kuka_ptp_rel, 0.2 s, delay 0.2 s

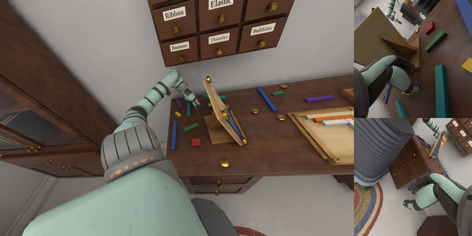R joints 13 85 -8 103 146 -88 -53, 398 -366 78, 0 0 -100, 1 100 0, 26, tips 13 20 104, 20 59 105, 6 59 105. L joints 4 63 27 80 145 -116 -61, 391 536 52, 25 -9 -96, -14 98 -13, 32, tips 13 -17 104, 20 -62 105, 5 -61 105. Torso joints 169. Base. Head 63 41. Camera 145 92 525, 19 66 -73, 87 -46 -19

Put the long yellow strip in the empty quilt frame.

R: PTP_REL {A1 -0.12, A2 0.04, A3 0.09, A4 0.08, A5 -0.01, A6 0.07, A7 -0.02}
L: PTP_REL {A1 13.06, A2 -0.71, A3 -9.74, A4 -9.29, A5 1.34, A6 -9.08, A7 -5.13}
